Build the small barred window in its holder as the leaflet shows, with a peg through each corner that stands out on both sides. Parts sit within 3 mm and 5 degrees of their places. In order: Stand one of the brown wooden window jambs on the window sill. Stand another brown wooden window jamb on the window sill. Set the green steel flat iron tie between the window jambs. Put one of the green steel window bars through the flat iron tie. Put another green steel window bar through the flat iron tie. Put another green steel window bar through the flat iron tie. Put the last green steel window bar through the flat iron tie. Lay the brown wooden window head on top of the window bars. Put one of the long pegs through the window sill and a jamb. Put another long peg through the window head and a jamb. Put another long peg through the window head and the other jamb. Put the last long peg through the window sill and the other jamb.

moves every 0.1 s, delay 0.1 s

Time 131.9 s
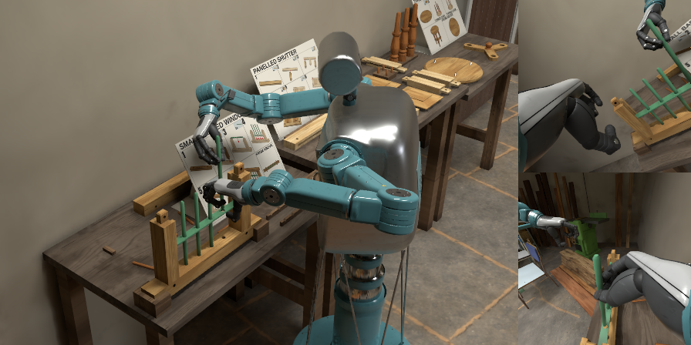C531 R472761694550570449429500430005t515536624i524556626m506557625e510763781 L475759626462590520580543457029t516483607i516423607m506456574e579727580

hold
R500499501
hold
hold
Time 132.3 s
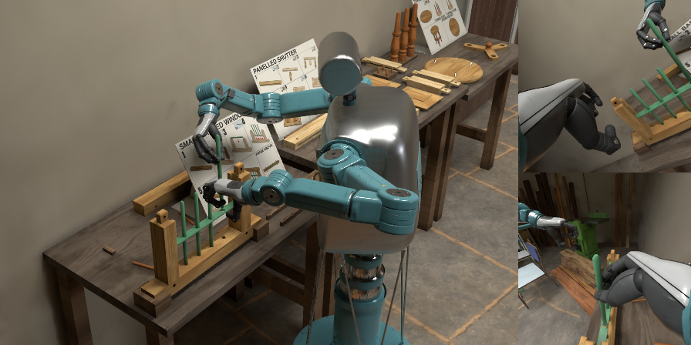C531 R472760695550570449429500430005t515536624i524556626m506557625e510763782 L475759626462590520580543457029t516483607i516423607m506456574e579727580

hold
hold
hold
R499503500
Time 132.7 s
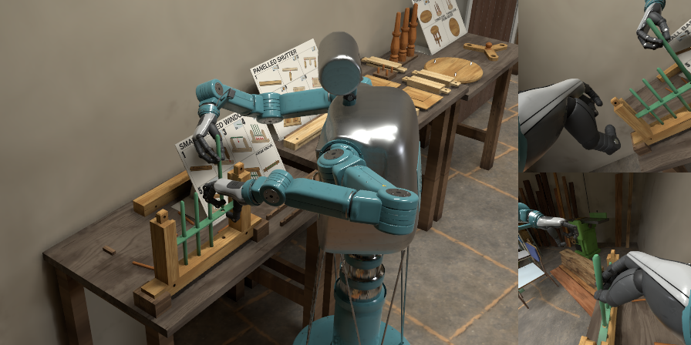C531 R472760695550570449429500430005t515536624i524556626m506557625e510763782 L475759626462590520580543457029t516483607i516423607m506456574e579727580

R498507500
R498510500
R499509500
R500508501
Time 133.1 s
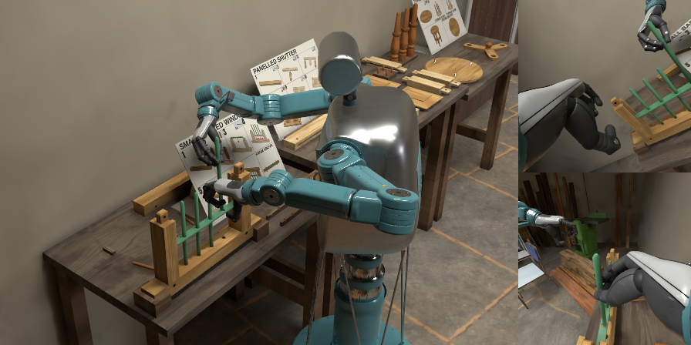C531 R472762695550569448429500430005t515537624i524556626m506557625e510764781 L476759626462590520580543457029t516483607i516423607m506456574e579727580

hold
hold
hold
R500499500
R500493500
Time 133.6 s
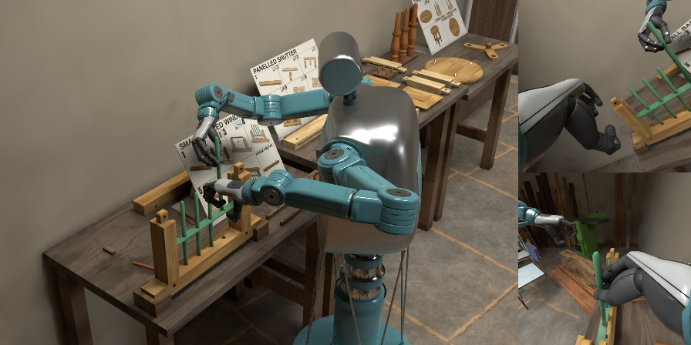C531 R472763695550569448429500430005t516537624i524556626m506557625e510765782 L476759626462590520580543457029t516483607i516423607m506456574e579727580

R500490499
R501490499
hold
hold
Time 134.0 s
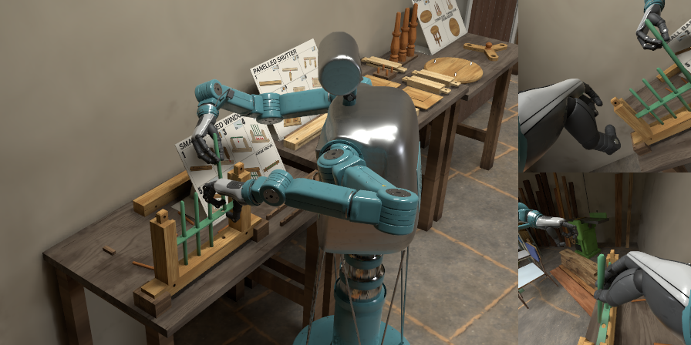C531 R472760695550570449429500430005t515537624i524556625m506557625e510763781 L475759626462590520580543457029t516483607i516423607m506456574e579727580

Rt499511496m500494497
hold
hold
hold
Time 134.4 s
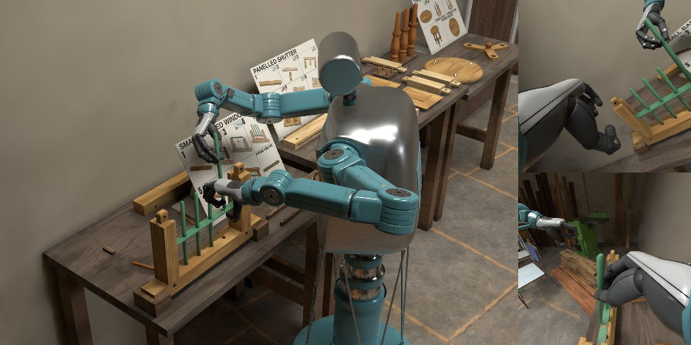C531 R472760695550570449429500430005t515537624i524555625m507557625e510763781 L475759626462590520580543457029t516483607i516423607m506456574e579727580

hold
hold
hold
R498502505
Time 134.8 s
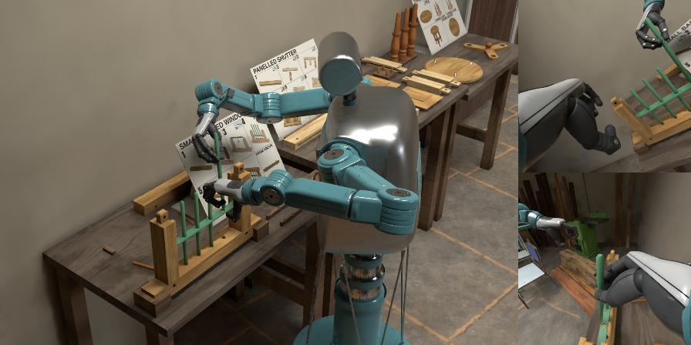C531 R472760695550570449429500430005t515536624i524555625m507557625e510763781 L475759626462590520580543457029t516483607i516423607m506456574e579727580

R496504509
R496503508
hold
hold
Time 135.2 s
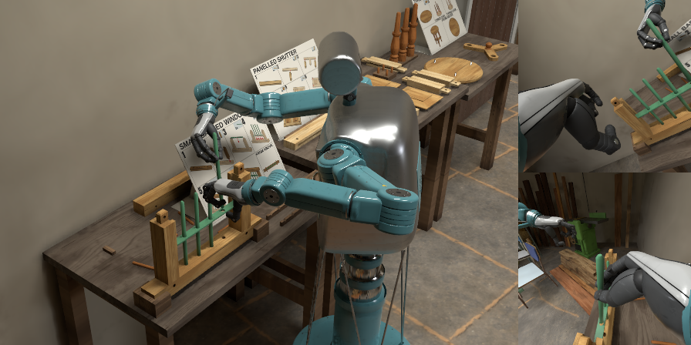C531 R471761698550570449428500430005t515536624i524555625m507557625e510763782 L475759626462590520580543457029t516483607i516423607m506456574e579727580

hold
hold
hold
hold
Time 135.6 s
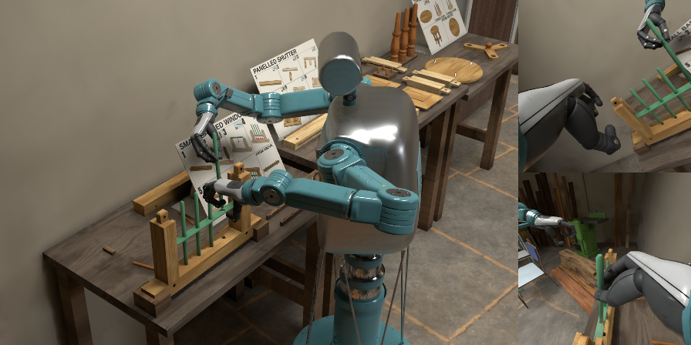C531 R470761698550570449429500430005t515536624i524555625m507557625e510763782 L475759626462590520580543457029t516483607i516423607m506456574e579727580

R500500501
R500500502
R500500502
hold
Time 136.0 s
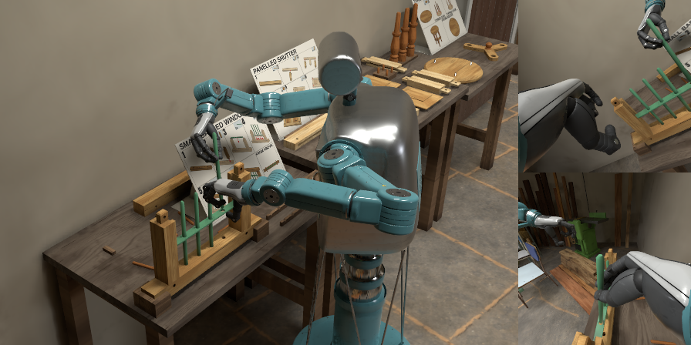C531 R470761698550570449429500430005t515536624i524555625m507557625e510763782 L475759626462590520580543457029t516483607i516423607m506456574e579727580

hold
hold
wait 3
R499504501
R499508502
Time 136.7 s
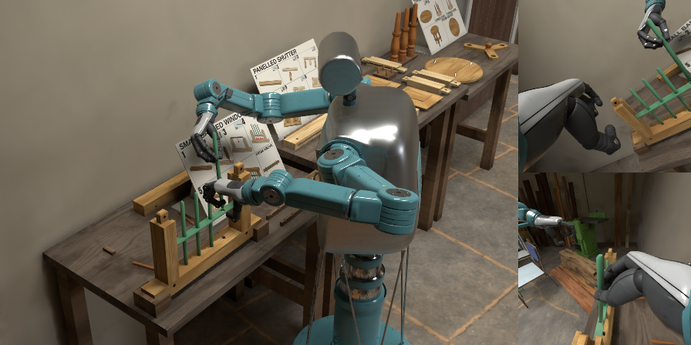C531 R470761698550570449429500430005t515536624i524555625m507557625e510763783 L475759626462590520580543457029t516483607i516423607m506456574e579727580

R499510502
R500509501
R500505500
Rt501512496i499496498
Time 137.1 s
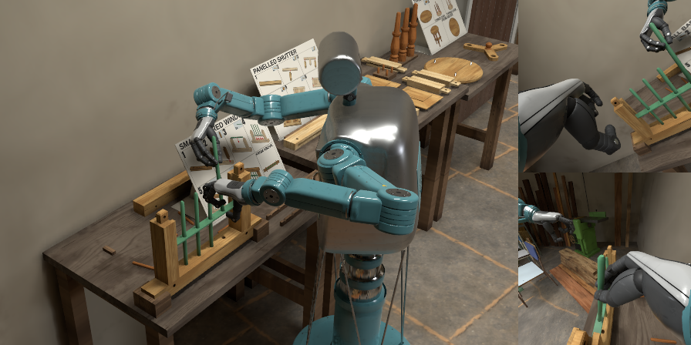C531 R470765699551570449429500430005t515536624i524555625m507557625e511766783 L475759626462590520580543457029t516483607i516423607m506456574e579727580

hold
hold
R502509497502500502500
R505518493505499504500
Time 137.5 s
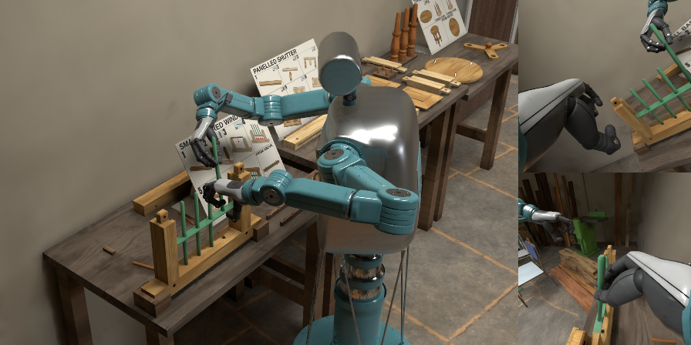C531 R470766699550570449429500430005t515537624i524555625m507557625e511766783 L475759626462590520580543457029t516483607i516423607m506456574e579727580

R508525490507500505500
R509528488507500505500
R507531491505500504500
R504531494503500503500
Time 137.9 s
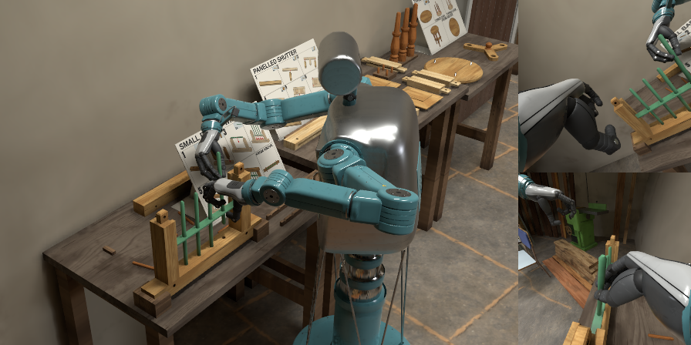C531 R473777695545577456429502430005t515537624i524556625m507557625e512769783 L475759626462590520580543457029t516483607i516423607m506456574e579727580

R502527498502500502500
R501521500e504507502
R500515500
R500511500
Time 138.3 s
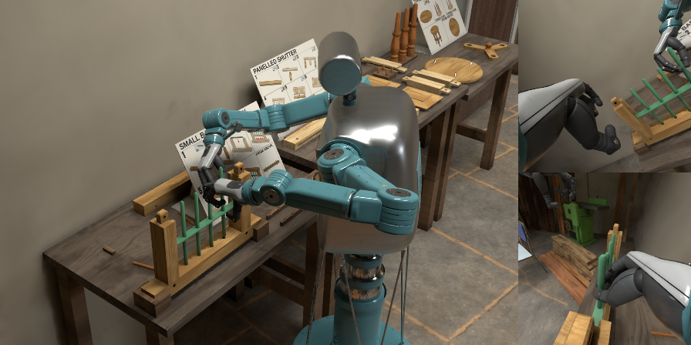C531 R474788694544580458429502430005t515537624i524556625m507557625e514774783 L475759626462590520580543457029t516483607i516423607m506456574e579727580

R500512500
R500513500
R500513500
R500511500
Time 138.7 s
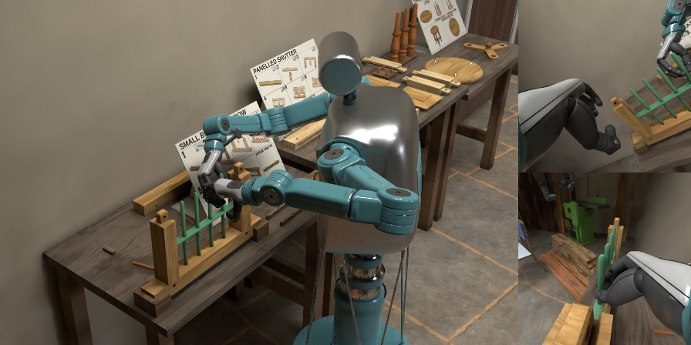C531 R474793694544579458429502430005t515537624i524556625m507557625e516777783 L475759626462590520580543457029t516483607i516423607m506456574e579727580

R500507501
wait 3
Rt500506499i500498500m499497499
Rt499500500i500499500m500499500
Rt500499500i500501500m500501500
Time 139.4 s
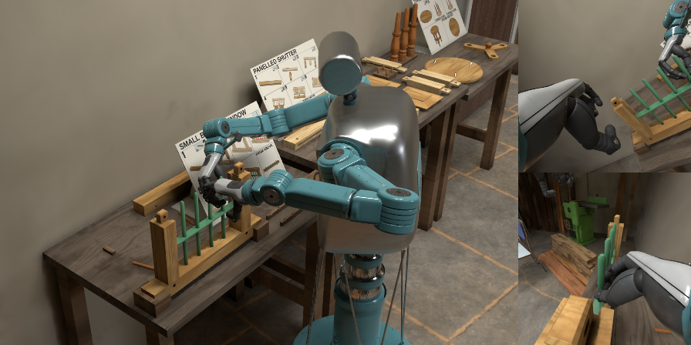C531 R474795694544579458429502430006t515535625i524556625m506557625e516778783 L476759626462590520580543457029t516483607i516423607m506456574e579727580

R500501500t500499500i500502500m500502500
Rt500498500i500503500m500503500
R499498501t500498500i500503500m500503500
R496493504t500493500i500508500m500507500
R493487507
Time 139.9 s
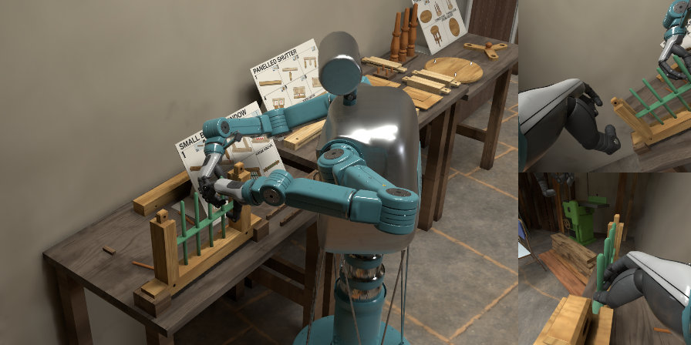C531 R474795694544579458429502430012t515533625i524560625m507561625e516778783 L475759626462590520580543457029t516483607i516423607m506456574e579727580

R491483509
R490481509
R492485507
R494489505
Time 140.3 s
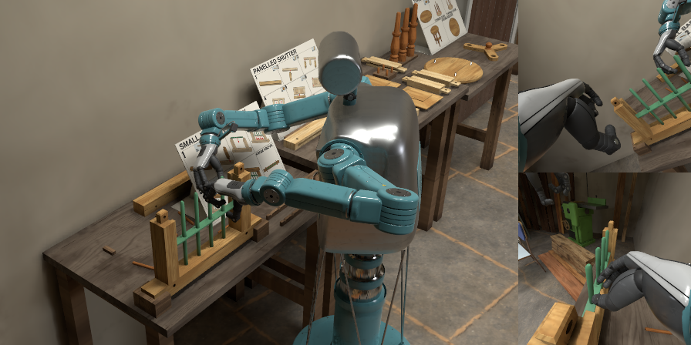C531 R470788698544579458429502430023t515528625i524566625m507566625e515774784 L475759626462590520580543457029t516483607i516423607m506456574e579727580

hold
hold
R500500500
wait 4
R499498512502500501500 L498499498503498499500
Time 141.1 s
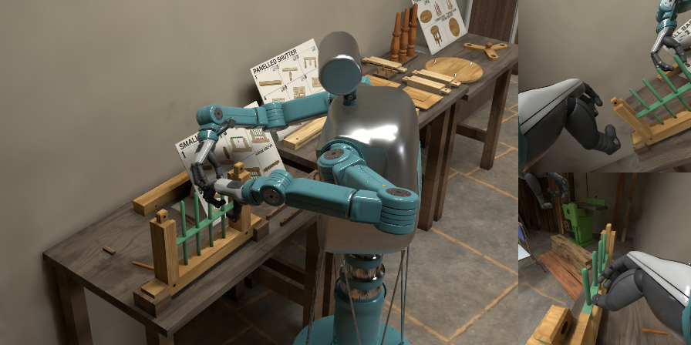C531 R469786699544579458429502430023t515528625i524566625m507566625e514772784 L475759626462590520580543457029t516483607i516423607m506456574e579727580

R499495525505500502500 L495498495505496498500e499496500
R498492539507501504500 L493498492509494497500e498492501
R498491548509501504500 L491497489511493496500e498491501
R497490554510502504500 L489497487513491495500e496490501
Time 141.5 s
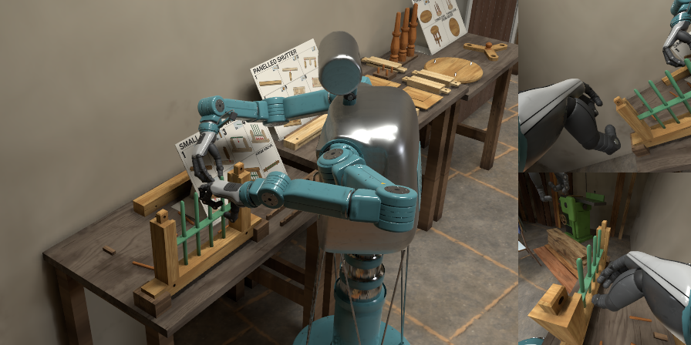C531 R468784711540584463428504431023t515528625i524566625m507566625e515770789 L473759624464589526584544467029t516483607i516423607m506456574e579726580

R497490555511502504500 L487496486515490495500e494490501
R498490555511501504500 L487496486516490495500e494490501
R498489555511501504500 L488496485515490495500e494491501
R499489555510502504500 L488496485515490494500e493492501
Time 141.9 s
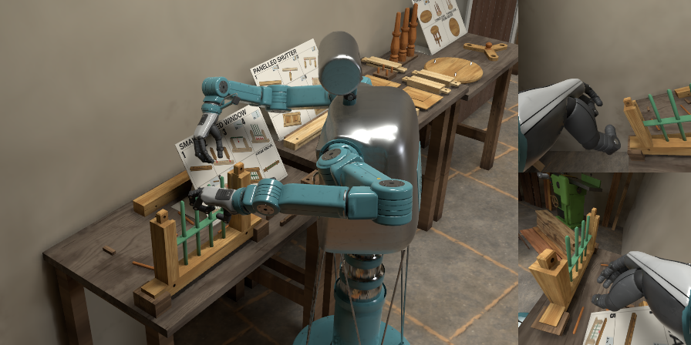C531 R467780734534591476426510434023t515528625i524566625m507566625e518764802 L468757619466585540590542488029t516483607i516423607m506456574e577722580

R501489555510502504500 L488496486515490494500e493493500
R505488555509502503500 L489497487515490495500e493492501
R509487555508503503500 L490497488513491496500e494492501
R513486554506504503500 L492498490510493496500e495494501
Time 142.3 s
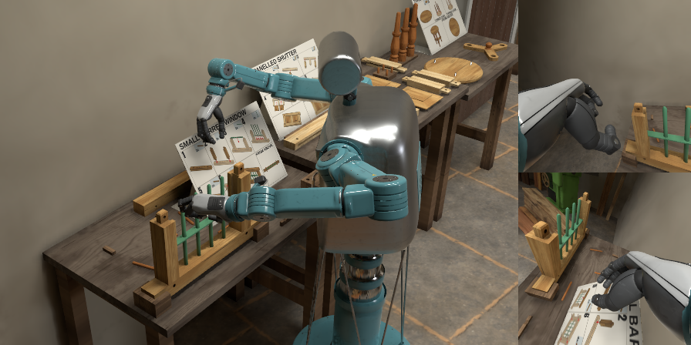C531 R467775758528595487423514438023t515528625i524566625m507566625e524759814 L464755614466578553593535509029t516483607i516423607m506456574e574719580

R517485553505504502500 L494498493507495497500e496496500
R521484551504504501500 L496499496505497498500e497496500
R523483550503504501500 L498499497503498499500e498496501
R525484549502504501500
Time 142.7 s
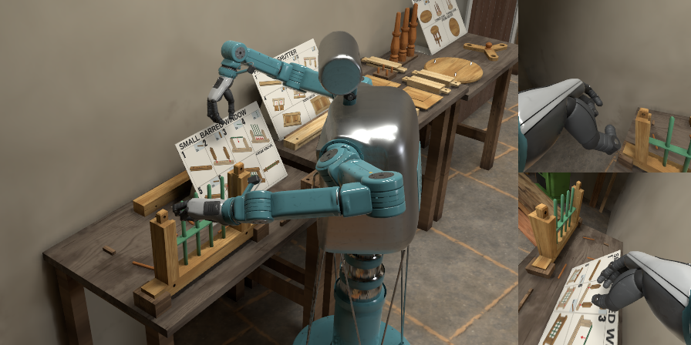C531 R475769780524597492419515444023t515528625i524566625m507566625e535755826 L461754611465573559594530518029t516483607i516423607m506456574e572717580

R527484548502505501500
R531485547500505501500 L500500500500500500500
R535487545498505502500e547491521
R540490541496504503500e554492519
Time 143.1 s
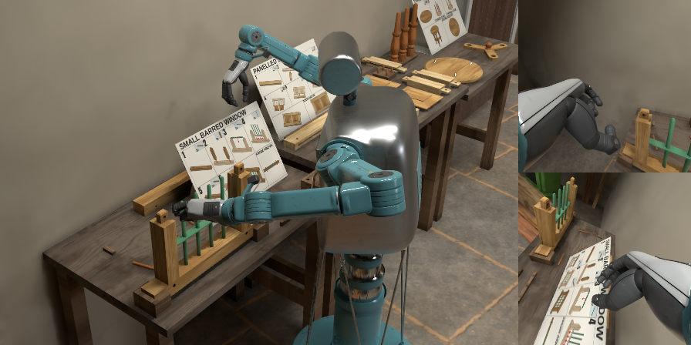C531 R486763800521597491415513449023t515528625i524566625m506566625e550752835 L461754611465573559594529519029t516483607i516423607m506456574e571716581

R544491538493503504500e563490516
R548494534490503504500e574483511
R550497530488503505500
R548498524489502505500
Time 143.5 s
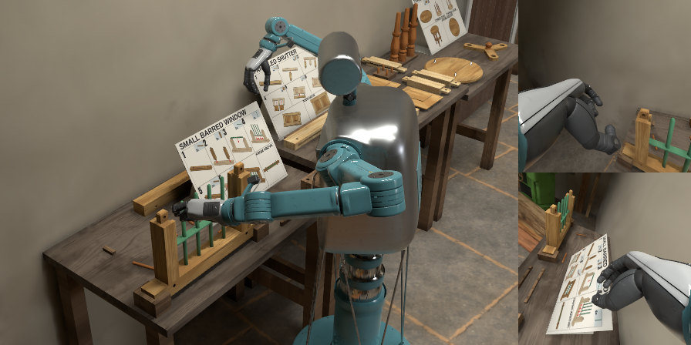C531 R505760815514597479412502453023t515528625i524566625m506566625e577747842 L461754611465573559594529519029t516483607i516423607m506456574e571716581

R542499519490502505500
R530499513492502504500
R520500509494502502500
R510500505
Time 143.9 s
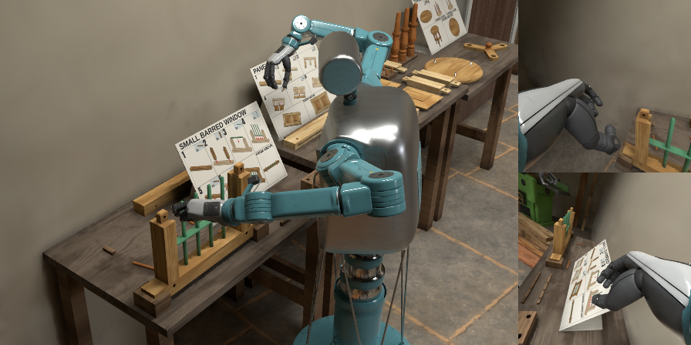C531 R520759821506594466411490456023t515528625i524566625m506566625e604731838 L461754611465573559594529519029t516483607i516423607m506456574e571716581

R503500502499500500500
hold
R500501500
hold
B500500498
B500501493
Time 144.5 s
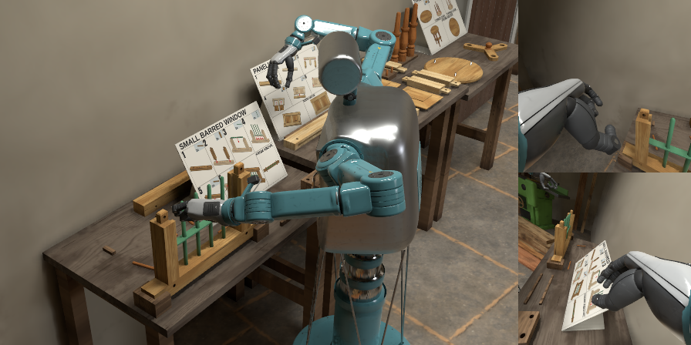C531 R521759822506593465411489456023t515528625i524566625m506566625e607730837 L461754611465573559594529519029t516483607i516423607m506456574e571716581

B499503484
B499505475
B498507467
B498509460
